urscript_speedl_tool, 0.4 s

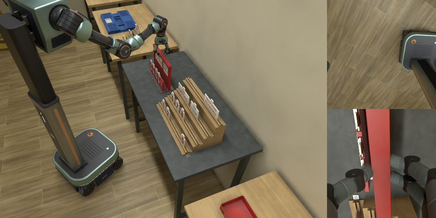R -15 946 1461, 3 100 2, 93 -4 36, 15, tips 0 -17 144, 12 15 146, -12 15 146. L -755 803 1834, 0 100 0, 76 0 -65, 126, tips 0 75 145, 12 -74 147, -12 -74 147. Base. Camera 1983, 0 71 70, 100 0 0

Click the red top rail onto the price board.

speedl(in_tool([-0.001, -0.001, 0.007, 0.00, 0.00, 0.00]), a=5) # right
rq_move(250) # right
set_thumb([0.000, -0.082, 0.047]) # right
set_index([0.000, 0.069, 0.031]) # right
set_middle([0.000, 0.069, 0.031]) # right
speedl(in_tool([-0.001, 0.000, -0.001, 0.00, 0.00, 0.00]), a=5) # left
rq_move(0) # left
set_thumb([0.000, 0.000, 0.000]) # left
set_index([0.000, 0.000, 0.000]) # left
set_middle([0.000, 0.000, 0.000]) # left
set_base([0.000, 0.000, 0.000])
